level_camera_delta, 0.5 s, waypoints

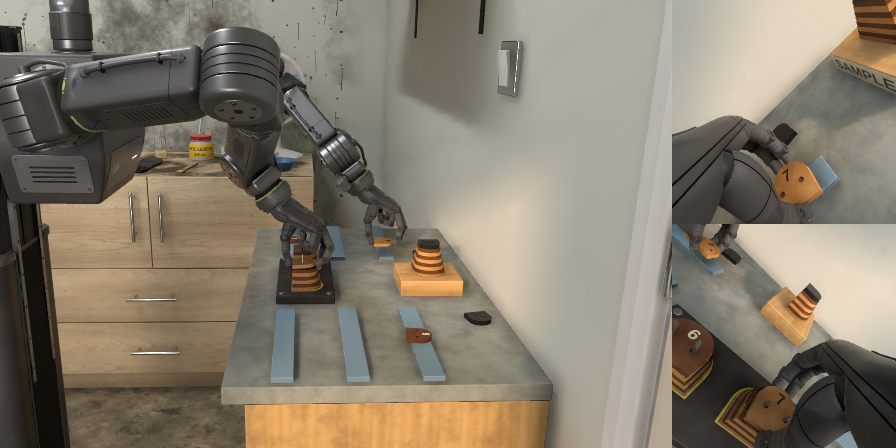R -47 362 1051, 1 100 -1, 100 -1 4, 38, tips 12 11 105, 21 61 106, 6 61 103, -9 36 47, -18 35 43. L 107 388 1272, 0 100 0, -100 0 -2, 35, tips 13 -14 104, 20 -61 105, 5 -61 105, -8 -34 50, -18 -33 45. Base. Camera 423, 0 27 96, 100 -2 0

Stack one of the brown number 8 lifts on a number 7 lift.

R511472451500501500520t500493500i500513500m500512502r500498504l500498504 L447458458500498500485t501488498i500506499m500506498r500499498l501499498 B500500500
